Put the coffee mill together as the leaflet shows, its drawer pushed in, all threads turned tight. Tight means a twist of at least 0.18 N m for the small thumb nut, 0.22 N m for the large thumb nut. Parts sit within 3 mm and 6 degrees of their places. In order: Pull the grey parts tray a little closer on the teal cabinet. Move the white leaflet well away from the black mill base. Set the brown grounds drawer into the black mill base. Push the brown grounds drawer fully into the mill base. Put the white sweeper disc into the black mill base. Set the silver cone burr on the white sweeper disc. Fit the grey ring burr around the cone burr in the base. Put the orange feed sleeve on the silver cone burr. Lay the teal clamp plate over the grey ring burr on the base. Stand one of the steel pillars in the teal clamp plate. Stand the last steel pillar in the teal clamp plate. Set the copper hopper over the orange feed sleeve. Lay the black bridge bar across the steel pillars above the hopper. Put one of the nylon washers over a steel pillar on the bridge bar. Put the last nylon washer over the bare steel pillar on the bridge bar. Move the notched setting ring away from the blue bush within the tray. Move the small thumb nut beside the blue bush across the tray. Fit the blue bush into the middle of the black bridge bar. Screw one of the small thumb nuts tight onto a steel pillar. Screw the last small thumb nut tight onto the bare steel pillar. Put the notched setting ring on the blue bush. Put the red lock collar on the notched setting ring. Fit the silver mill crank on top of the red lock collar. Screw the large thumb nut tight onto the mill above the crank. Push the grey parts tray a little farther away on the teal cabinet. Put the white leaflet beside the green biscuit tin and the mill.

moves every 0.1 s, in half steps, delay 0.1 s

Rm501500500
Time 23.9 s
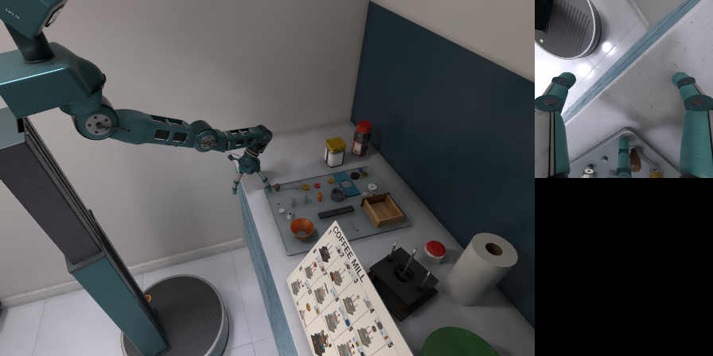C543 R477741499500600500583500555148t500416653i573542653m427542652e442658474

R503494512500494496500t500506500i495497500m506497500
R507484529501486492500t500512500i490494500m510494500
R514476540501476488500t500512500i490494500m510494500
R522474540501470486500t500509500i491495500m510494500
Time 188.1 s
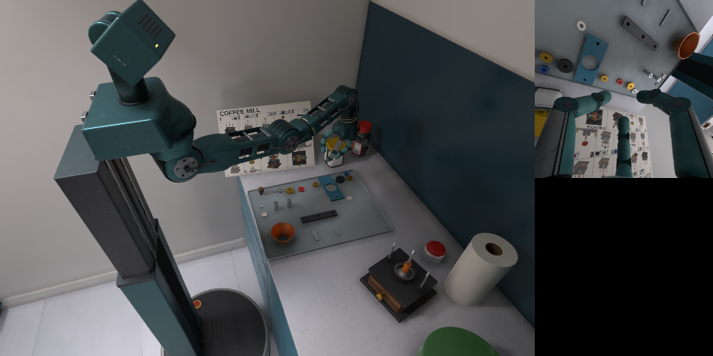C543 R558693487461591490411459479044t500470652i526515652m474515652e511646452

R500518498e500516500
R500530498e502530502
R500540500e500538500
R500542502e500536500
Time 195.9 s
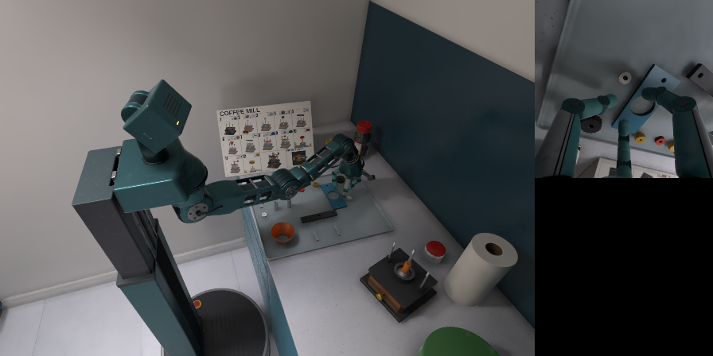C543 R575737484487599496405486474049t500482650i535520654m465520654e512693448

Rt500507498i507504501m493504501
Rt500507498i507504501m493504501
Rt500507497i507504500m493504500
Rt500507497i508504500m492504500
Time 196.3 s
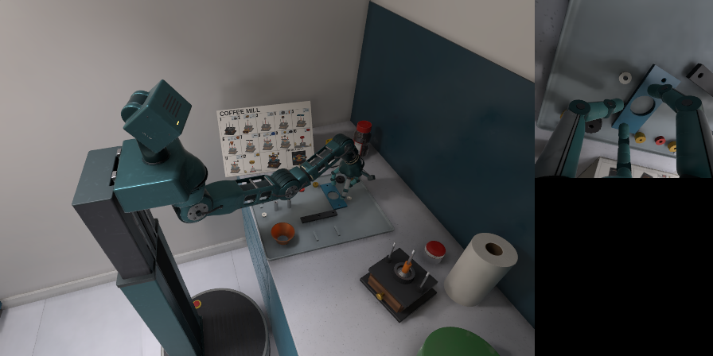C543 R575737484486599496405486474055t500492647i543525655m457525655e512693448

Rt500507498i508504500m492504500
Rt500507498i508504500m492504500
Rt500507497i508504499m492504499
Rt500507496i508504499m492504499
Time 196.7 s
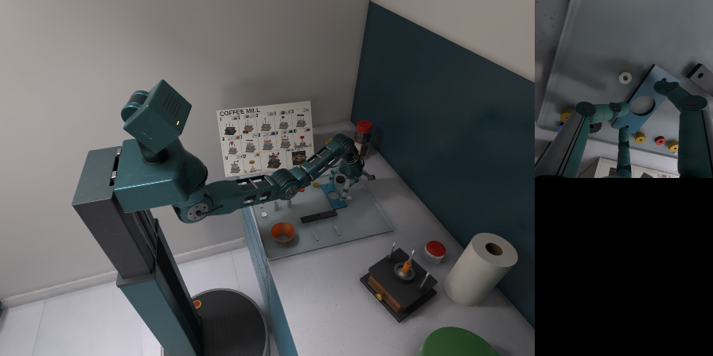C543 R575737484486599496405486474063t500500644i552530655m448530655e512693448

Rt500507496i508504499m492504499
Rt500507496i508504498m492504498
Rt500507496i508504498m492504498
Rt500506496i508504498m492504498
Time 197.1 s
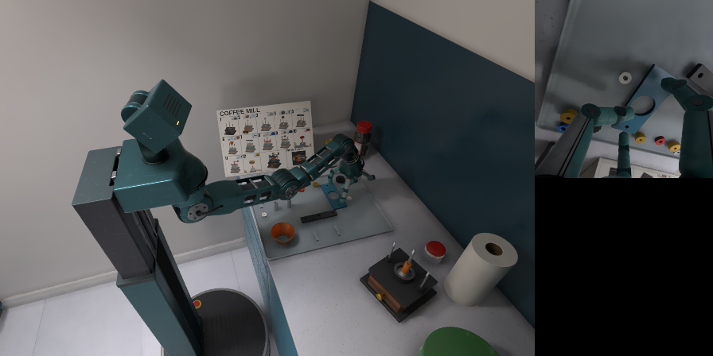C543 R575737484486599496405486474083t500509639i561535653m439535654e512693448

Rt500505497i507504498m493504498
Ri507504498m493504498
Rt500502499i507504497m493504497
Ri507504497m493504497
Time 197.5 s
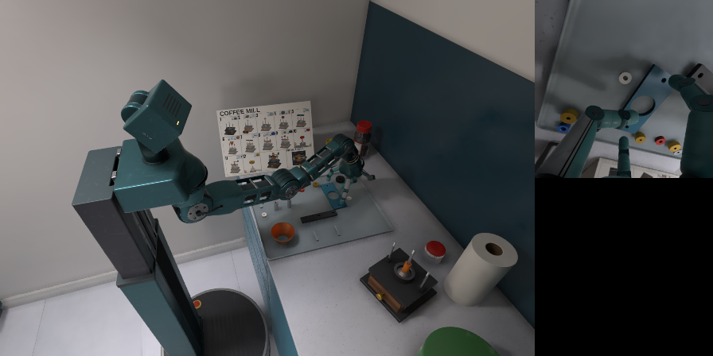C543 R575737484486599496405486474100t500515635i569540651m431540651e512693448

hold
hold
Ri502501500m498501500
Ri502501500m498501500
Rm498501500
Ri502501499m498501499
Ri503501499m497502499
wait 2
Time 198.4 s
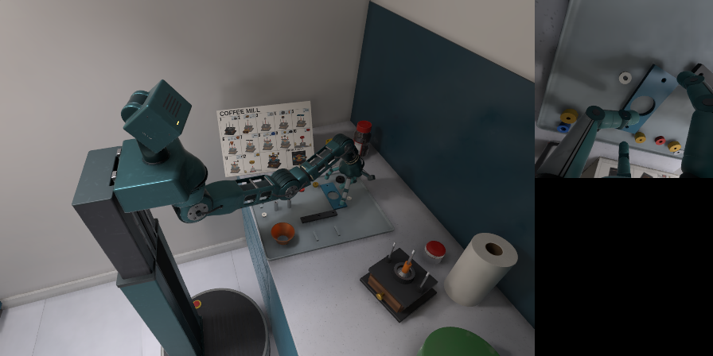C543 R575737484486599496405486474114t500515635i578545648m422545648e512693448

Ri502501500m498501500
Rm498501500
Ri502501499m498501499
Ri503502499m497502499
Rm496502498
hold
Ri502501499
R502510500500498500500t500501498i502501499
R502530498
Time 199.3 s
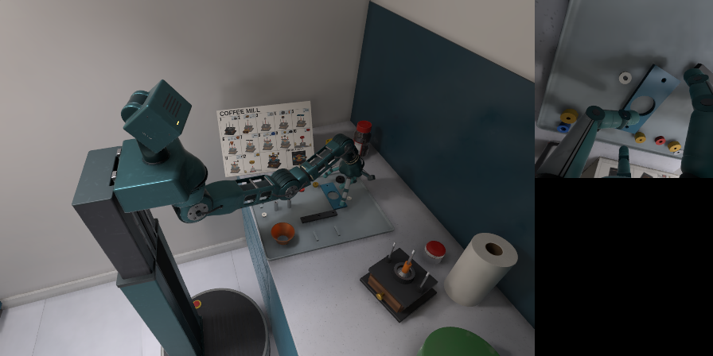C543 R575737484486599496405486474123t500515635i584548646m415549646e512693448

R502538498t500501497
R502532500
R502518500t500501499
hold
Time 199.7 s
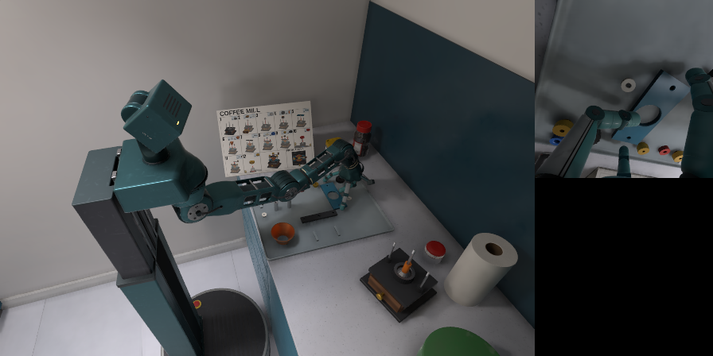C543 R576744484486599496405486473125t500517632i585549646m415549646e511695447

hold
R500500500
hold
Ri488493507m512493507
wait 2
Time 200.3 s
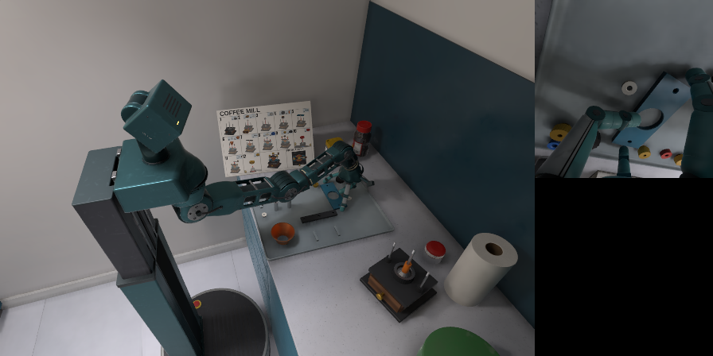C543 R576745484486599496405486473123t500517632i584548647m417548647e511696447

Ri489494505m514492506
Ri486492506m516491507
hold
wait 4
R500486500
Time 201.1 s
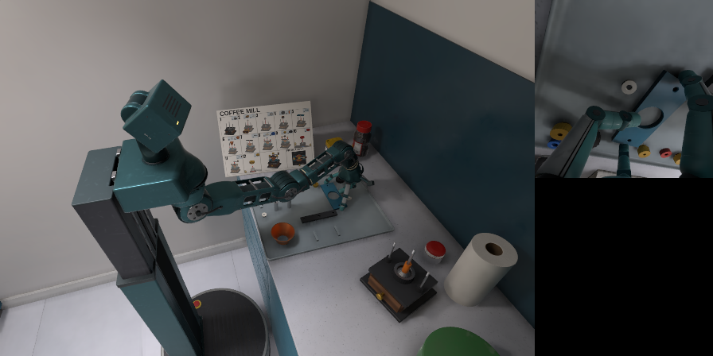C543 R576744484486599496405486473116t500517632i579546650m421546650e511695447

R502466496
R504438482500502496500
R503418464502508494500
R503418440502514494500
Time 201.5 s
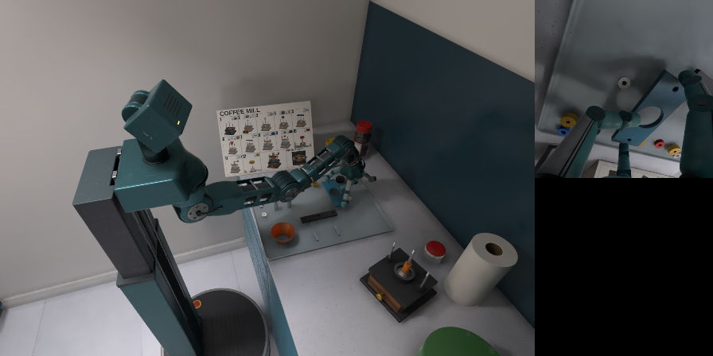C543 R576735481488599496404488474116t500517632i579546650m422545650e512695447

R503426420502518492500
R504434410502520492500
R506438408502520490500
R506442406502520490500
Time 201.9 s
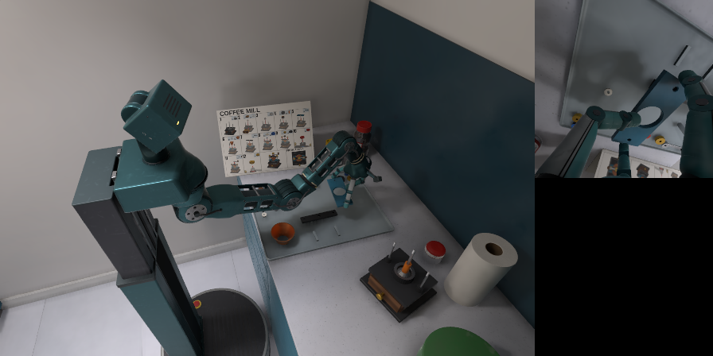C543 R578719464495600500401495487116t500517632i579546650m422545650e514699440

R504444404502520490500
R504442402502520490500
R506442402502520490500
R506444404502520490500
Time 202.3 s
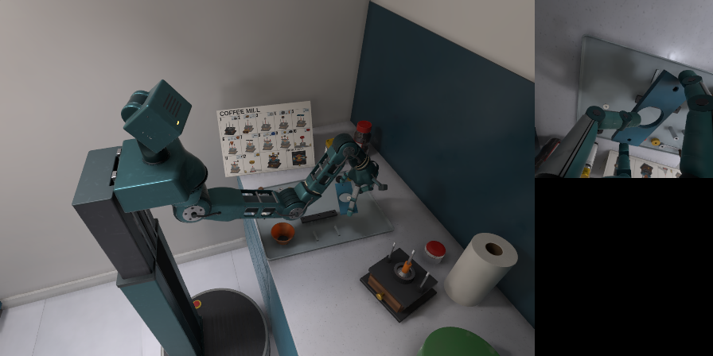C543 R579707443505600502400505502116t500517632i579546650m422545650e517700430

R504444404502520492500
R504444404502522490500
R504446404502520490500
R502446404502520490500
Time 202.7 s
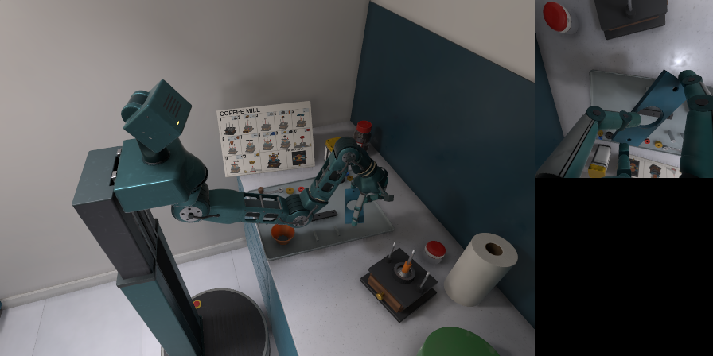C543 R580695422513599503403512518116t500517632i579546650m422545650e521697420

R502444404500520490500
R500444406500520490500
R496444406500518490500
R494444406498518490500
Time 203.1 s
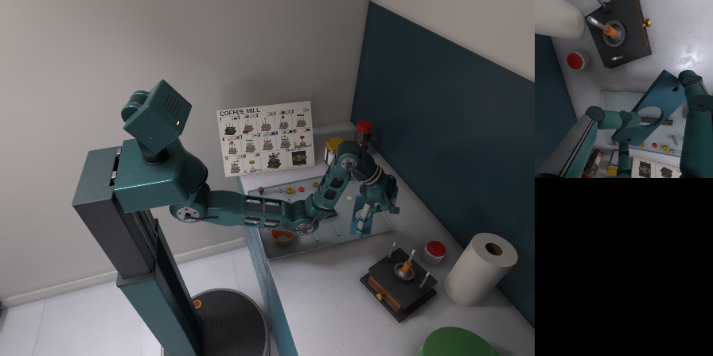C543 R581683401522598501408520533116t500517632i579546650m422545650e525691408

R492446408498516492500
R491454424498514494500
R491464444498510496500
R495480470500506498500
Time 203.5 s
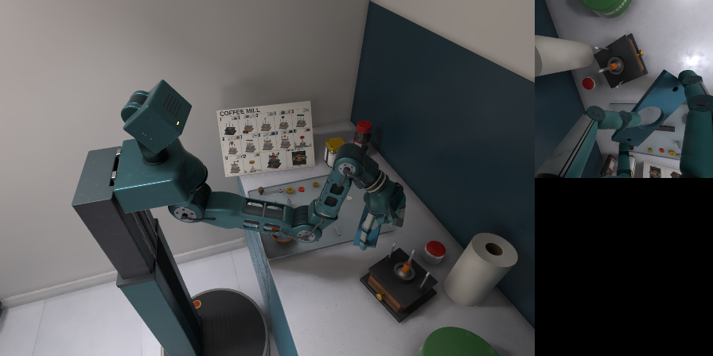C543 R579672383527596497413526542116t500517632i579546650m422545650e526684396

hold
hold
R500498502
hold
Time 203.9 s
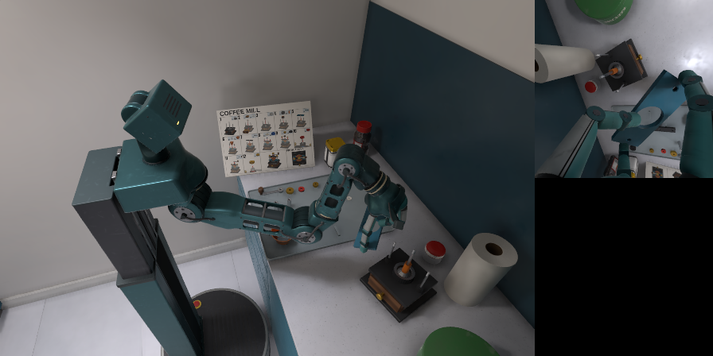C543 R579671381528596497414526544116t500517632i579546650m422545650e526682393

R498490500e500492500
R498476500e500478500
R498462500e500462500
R500452500e500452500
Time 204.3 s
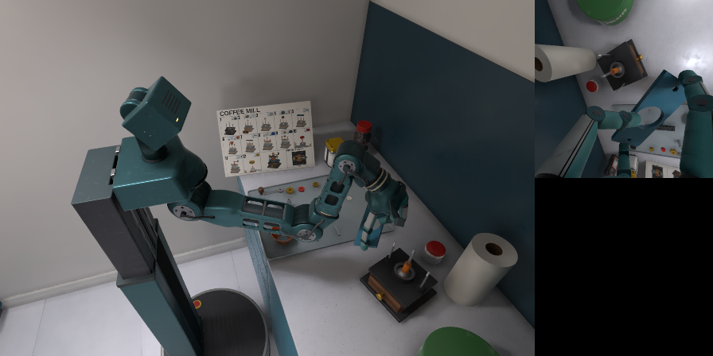C543 R579667381528596497414526544116t500517632i579546650m422545650e526680393

R500444500e502444500
R500448500e502450500
R498462500e500462500
R500464500e500464500
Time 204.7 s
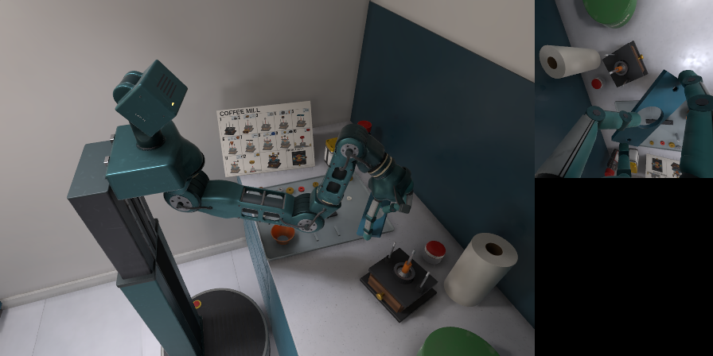C543 R579656381528596497414526544116t500517632i579546650m422545650e527669393

R500464500e500464500
R500464502e500464500
R498462500e500462500
R498462500e500462500
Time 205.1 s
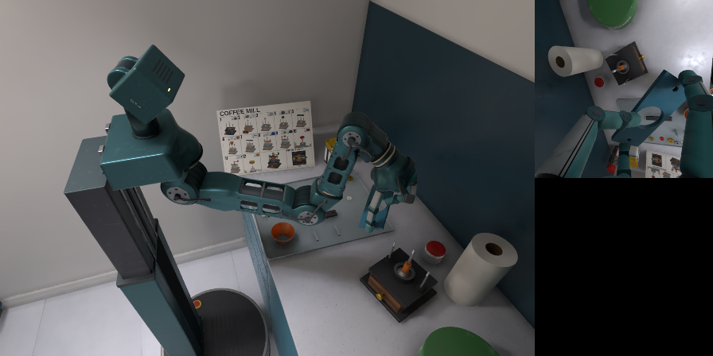C543 R579648381528596497414526544116t500517632i579546650m422545650e527661393

R498470500e498470500
R500484500
hold
hold
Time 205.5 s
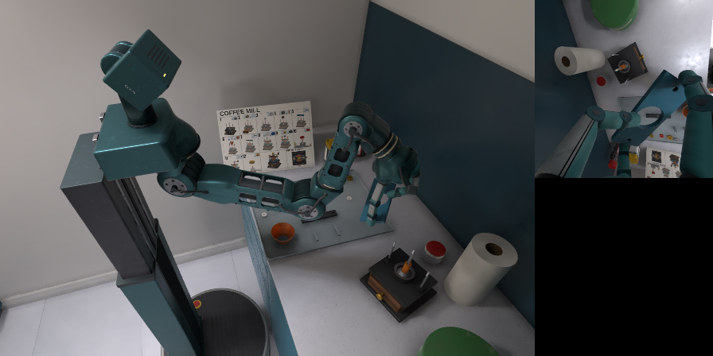C543 R579644381528596497414526544116t500517632i579546650m422545650e526655393

hold
hold
hold
B500500502
B500500507
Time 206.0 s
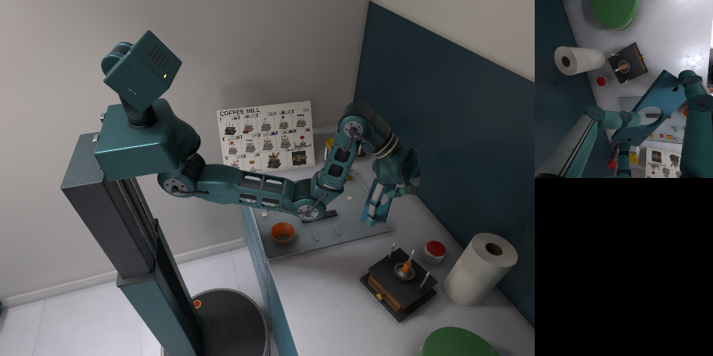C543 R579643381528596497414526544116t500517632i579546650m422545650e526655393

B499500514
B498500521
R498498504 B498500528
B498500534
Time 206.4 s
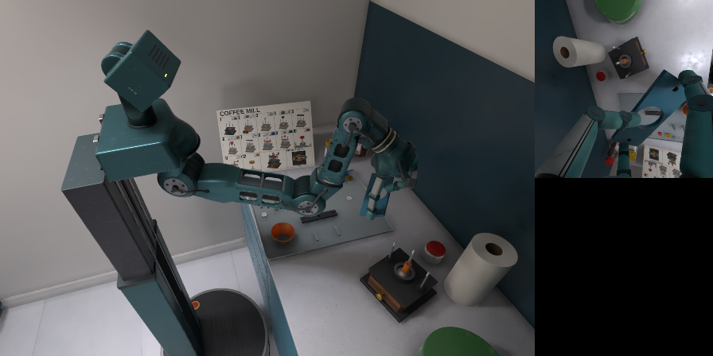C543 R579643388528596499412526540116t500517632i579546650m422545650e526655397

B497500540
R500498502 B497500545
B497500551
B496500556
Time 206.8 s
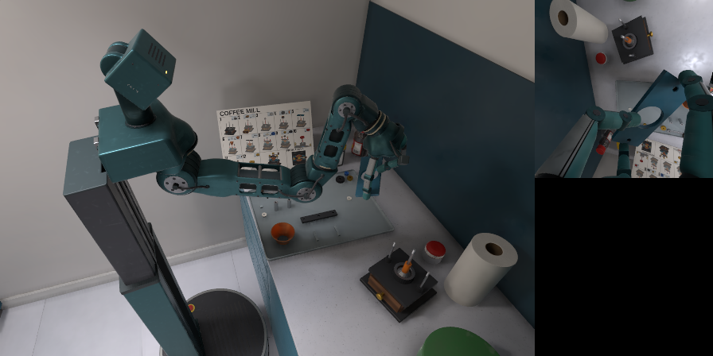C543 R579643408528596502408526528116t500517632i579546650m422545650e525655409

B496500561
R498498502 B496500565
B495500569
R499500502500498500500 B494500573
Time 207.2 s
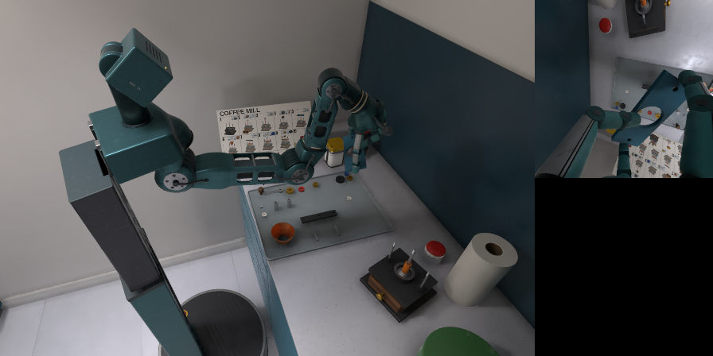C543 R573643436527596507404526510116t500517632i579546650m422545650e520655427

B495500576
B495500579
B494500581
B494500583
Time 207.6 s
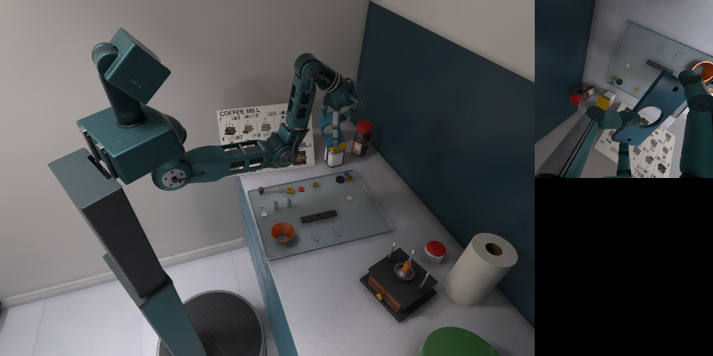C543 R558643469524596513404526487116t500517632i579546650m422545650e509655447

B494500584
B494500585
B494499586
B494499585
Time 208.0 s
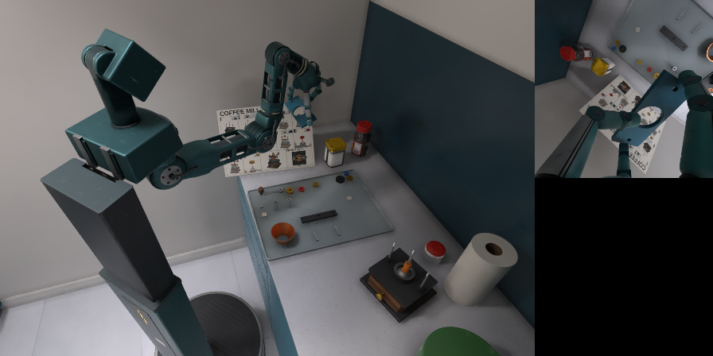C543 R534643500520596519411526463116t500517632i579546650m422545650e493655466

B494499584
B495499582
B495499580
B495499577
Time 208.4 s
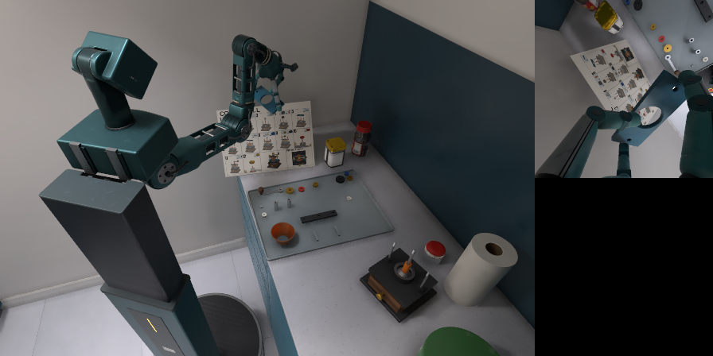C543 R503643524515596524423526442116t500517632i579546650m422545650e471655481

B495499574
B495500570
B495500566
B495500563
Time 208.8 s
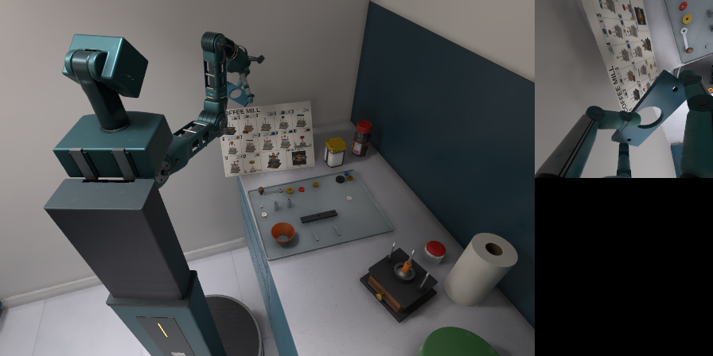C543 R472643538509596526438526426116t500517632i579546650m422545650e450655489

B496500558
B497500553
R502498500 B497500547
B497500541
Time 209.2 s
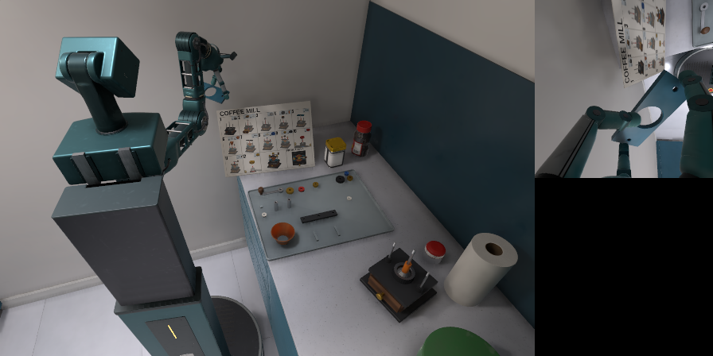C543 R445643544505596527451526417116t500517632i579546650m422545650e432655492

B497500535
B498500529
B499500523
B499500517
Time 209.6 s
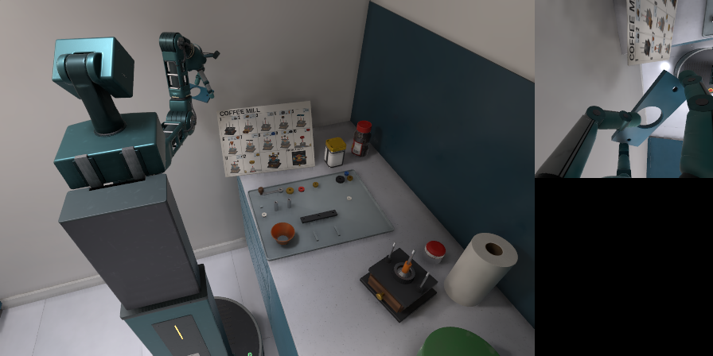C543 R430643545502596528460526412116t500517632i579546650m422545650e421655492

R502500500 B499500510
R504500498500502500500 B499500504
B493500500
B482500499
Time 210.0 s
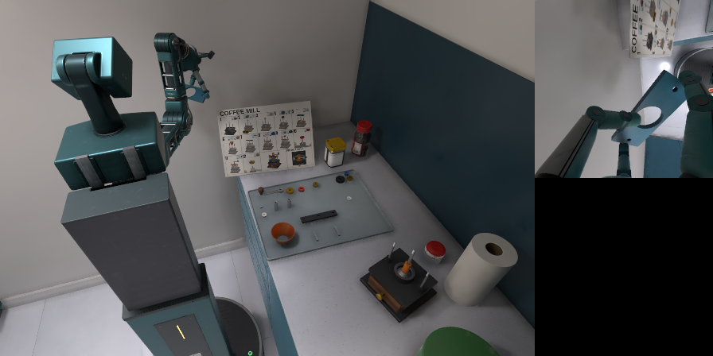C543 R427643545502596528462526412116t500517632i579546650m422545650e417655491

B469500500
R503492488 B458500500
B449500500
B443500500
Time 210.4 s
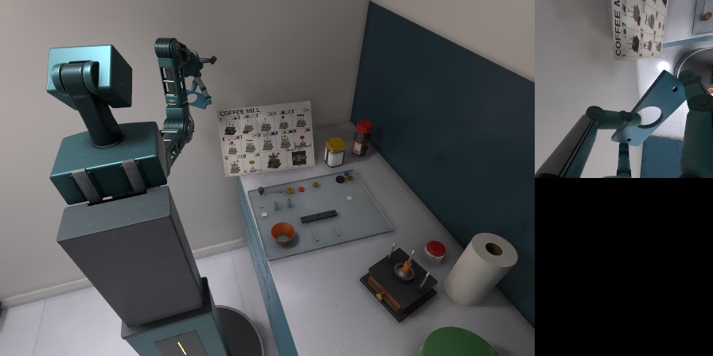C543 R431644531502596528461526412116t500517632i579546650m422545650e421655480

B438500500
B436500500
B436500500
B439500500
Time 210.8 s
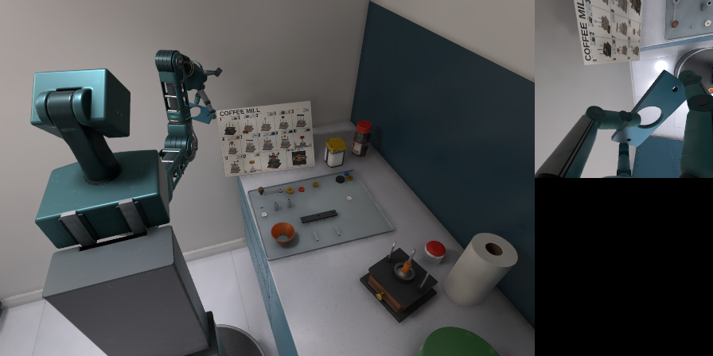C543 R438643504501596528461526412116t500517632i579546650m422545650e428655454

B444500500
B452500500
B462500500
B473500500
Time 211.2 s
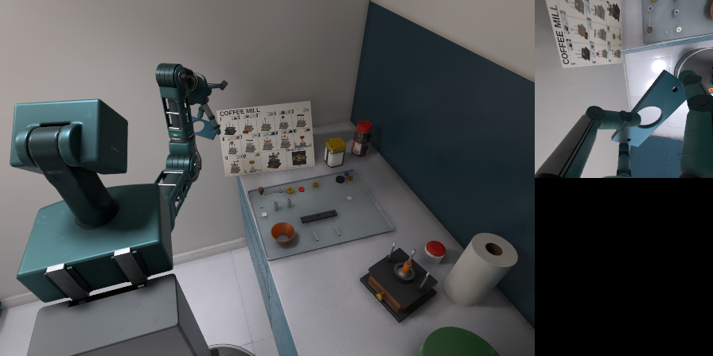C543 R445643481501596528461527412116t500517632i579546650m422545650e435655431

B485500500
B495500498
B501500494
B502500488
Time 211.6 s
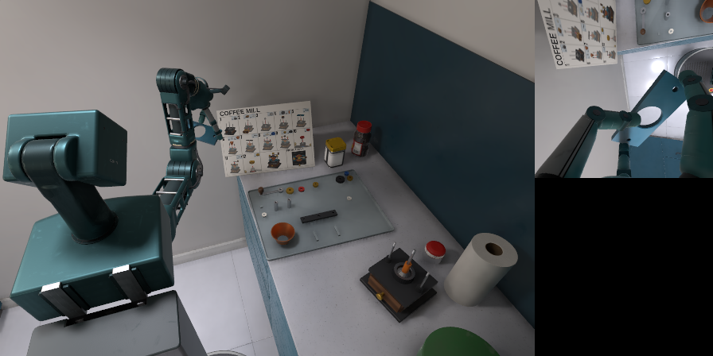C543 R447643476501596528461527412116t500517632i579546650m422545650e437655423

B502500481
B502500474
B502500468
R502498498 B502500462
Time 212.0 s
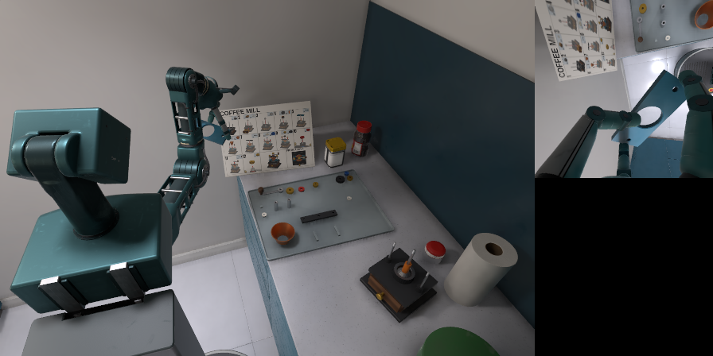C543 R456643476503596528456526414116t500517632i579546650m422545650e442655424

B503500456
B504500451
R502500500 B504500445
B504500440
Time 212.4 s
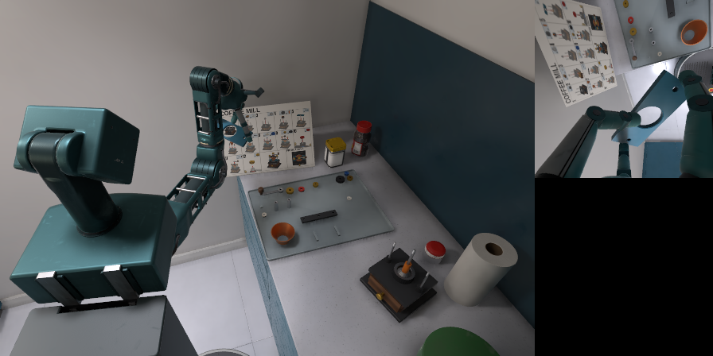C543 R477643473507596527444526421116t500517632i579546650m422545650e455655423

B505500436
R501498498 B505500432
B505500428
B506500425
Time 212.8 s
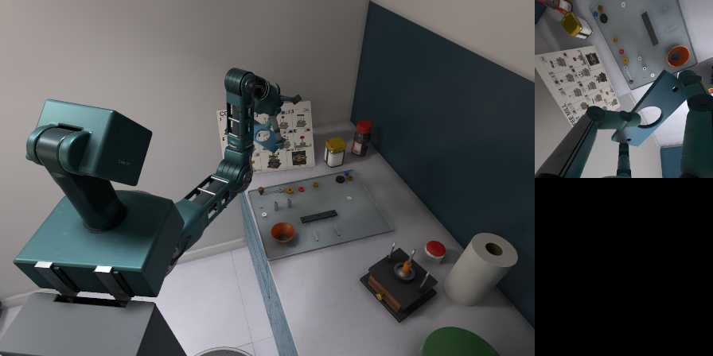C543 R507643464512596525430526434116t500517632i579546650m422545650e475655419

B506500422
B506500419
R501498497 B506500417
B506499416
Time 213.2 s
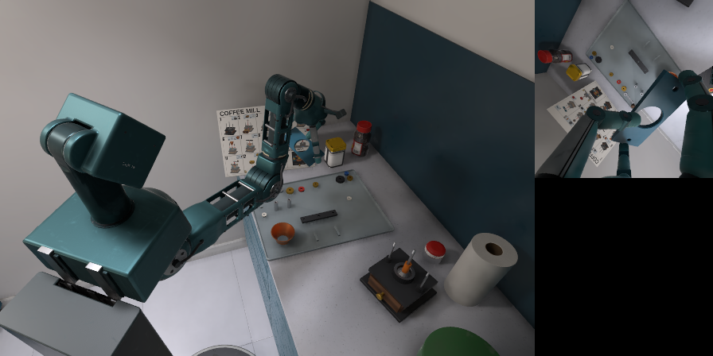C543 R539643445518596521416526452116t500517632i579546650m422545650e496655410

B506499415
B507499415
B507499416
B506499416
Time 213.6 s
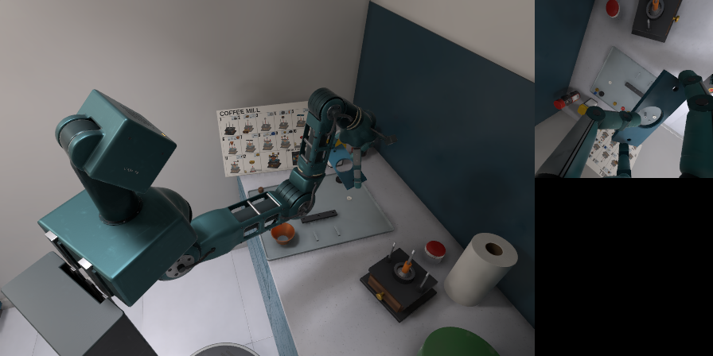C543 R567643418523596516407526475116t500517632i579546650m422545650e517655394

B506499417
B506499420
B506499422
B505499425
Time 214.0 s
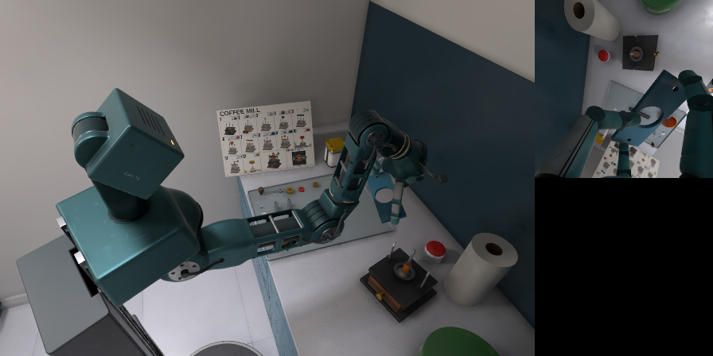C543 R586643385526596510404526499116t500517632i579546650m422545650e532655374

B505499429
B505499432
B505500437
B504500442
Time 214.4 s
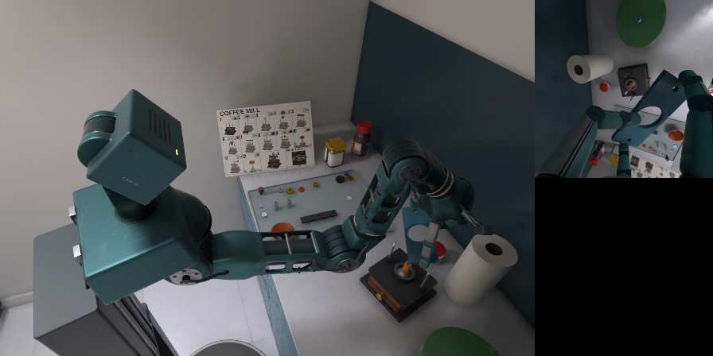C543 R596643353528596504406526520116t500517632i579546650m422545650e542655354

R500498502 B504500446
B503500451
B503500457
B503500463
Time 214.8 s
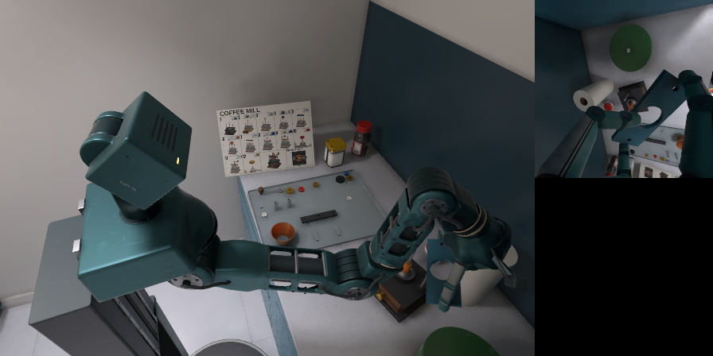C543 R599643329528596500410526535116t500517632i579546650m422545650e545655338

B502500469
R500500502 B501500476
B501500482
R498498504 B501500489
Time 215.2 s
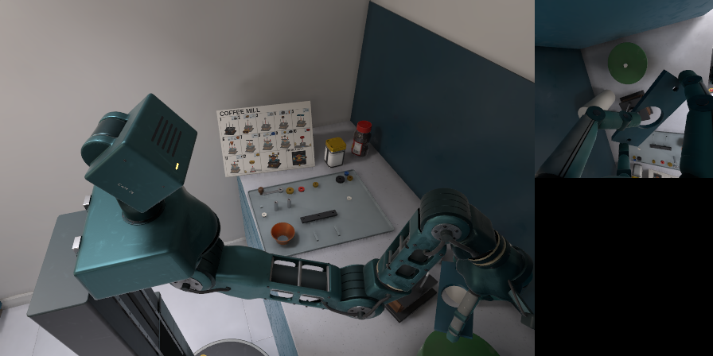C543 R599643316528596497413526542116t500517632i579546650m422545650e546655328

B501500495
hold
hold
hold
